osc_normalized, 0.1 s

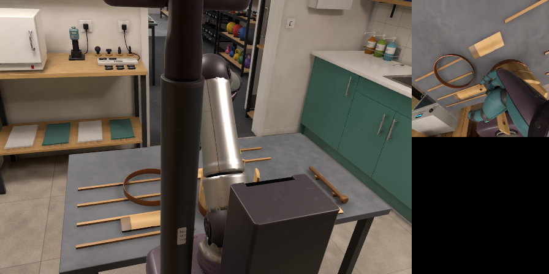R 512 -45 193, -41 84 -35, 10 -35 -93, 50, tips 15 2 125, 15 91 126, 6 44 75, -9 40 66, -21 39 59. Base. Camera -422 251 729, 83 -30 -47, -31 -95 7

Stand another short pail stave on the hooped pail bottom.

[0.027, -0.008, -0.023, -0.040, 0.070, -0.092, -0.03, 0.000, 0.000, 0.000, 0.000, 0.000, 0.000, 0.000, 0.000, 0.000, 0.000, 0.000, 0.000, 0.000, 0.000, 0.000, 0.000, 0.000, 0.000]
